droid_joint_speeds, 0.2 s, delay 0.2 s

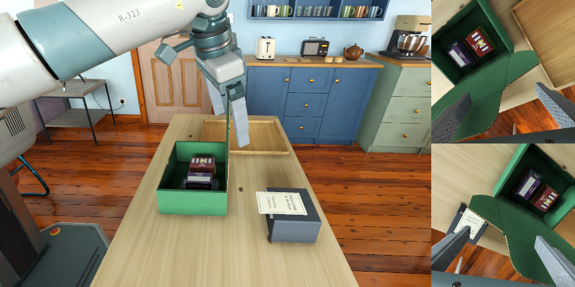R joints 109 19 -87 53 105 -89 13, 797 -121 279, 20 26 -94, -42 90 15, 117. L joints 114 19 -99 53 115 -84 11, 797 122 279, 20 -26 -95, 41 90 -16, 116. Torso joints 544. Base. Camera 784 -593 497, -3 87 -50, 100 4 1

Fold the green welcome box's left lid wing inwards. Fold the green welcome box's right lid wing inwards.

[-0.06, 0.08, -0.02, 0.17, -0.03, 0.10, 0.51, 0.12, 0.01, 0.08, -0.16, 0.19, 0.08, 0.19, 0.47, 0.13, 0.004, 0.000, 0.000, 0.00]
